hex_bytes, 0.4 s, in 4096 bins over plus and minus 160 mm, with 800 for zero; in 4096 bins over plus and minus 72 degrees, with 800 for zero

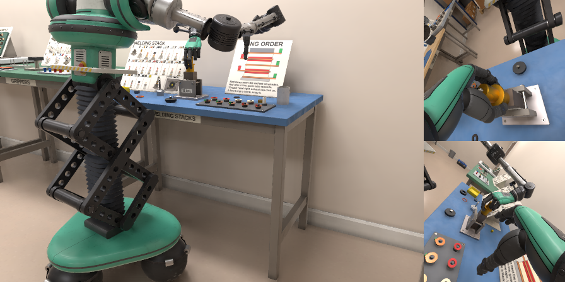R 98 69 1505, -34 90 26, -72 -43 55, 96, tips 15 -12 123, 21 106 124, 4 106 125, -13 107 122, -28 104 102. L -104 145 1670, 1 100 -1, 18 1 98, 32, tips 22 -23 124, 25 -70 125, 5 -69 125, -10 -43 56, -22 -42 51. Base. Camera 1049, 0 30 95, 100 1 0

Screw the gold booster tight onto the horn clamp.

8008008008008008000008008008008008008008008008008008008008008008008077F97FE8017FD8068EE7ED8528038017A48027FF7AB8028008008007FC80E80B800800800
